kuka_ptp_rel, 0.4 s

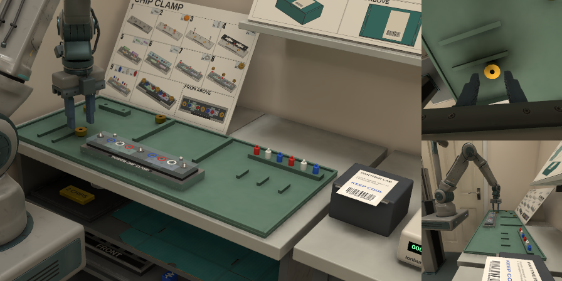R joints 7 32 37 114 -28 43 -28, 484 173 49, 0 0 -100, 97 -26 0, 39. Torso joints 452. Camera -498 -769 620, 78 47 -42, 53 -85 4

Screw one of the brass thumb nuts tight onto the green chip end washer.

PTP_REL {A1 -1.27, A2 1.91, A3 -1.52, A4 0.49, A5 -2.13, A6 -2.07, A7 2.13}
SET_torso({t1 0.8})
